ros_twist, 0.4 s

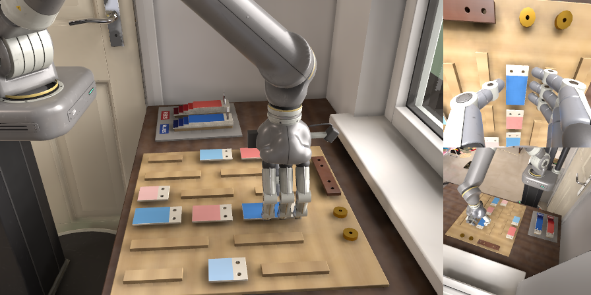R 627 -217 49, 0 -1 -100, 9 -100 1, 52, tips 0 -39 176, 30 37 178, 0 36 178, -30 37 178. Camera 549 -877 548, -5 86 -50, 100 4 -2

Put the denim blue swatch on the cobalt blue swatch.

twist: {linear: {x: 0.000, y: -0.002, z: -0.043}, angular: {x: 0.00, y: 0.00, z: 0.00}}
gripper: {position: 0.052}
thumb: {thumb_x: 0.000, thumb_y: 0.000, thumb_z: 0.000}
index: {index_x: 0.000, index_y: 0.000, index_z: 0.000}
middle: {middle_x: 0.000, middle_y: 0.000, middle_z: 0.000}
ring: {ring_x: 0.000, ring_y: 0.000, ring_z: 0.000}
